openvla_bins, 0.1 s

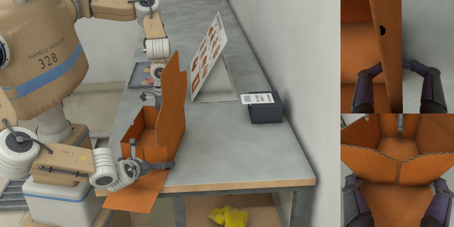R -74 154 1178, 26 -4 97, 97 3 -26, 126, tips 0 -86 138, 0 84 139. L -16 55 1360, 8 87 48, 26 -48 84, 4, tips 0 12 130, 0 -8 129. Base. Camera 726, -8 -86 -49

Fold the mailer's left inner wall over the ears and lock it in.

128 128 128 128 128 128 255 128 130 128 128 126 128 128 126 127 128 128 128 0 128 127 127 128 129 127 128 128 128
